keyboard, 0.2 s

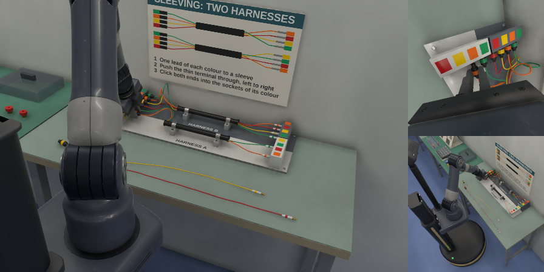R -193 647 1100, 16 87 47, 31 -50 81, 14. Base. Camera 691, 3 55 83, 100 -6 0

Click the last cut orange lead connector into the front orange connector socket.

> a5 w1 e1 x14
